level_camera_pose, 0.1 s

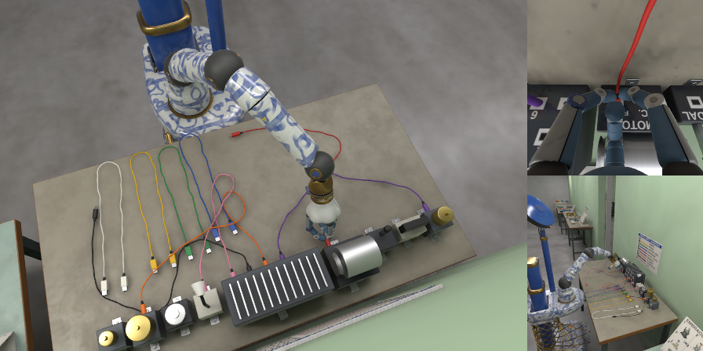R 202 1044 260, 17 84 -51, 96 -26 -11, 10, tips 0 -7 143, 10 7 146, 18 -10 95. Base. Camera 1086, 2 92 40, 100 -2 0
R550761315517584449596474489010t500500500i500500500m500500500 B500500500

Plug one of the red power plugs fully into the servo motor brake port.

R551761313518584448596473490030t500481500i512506498m500501500
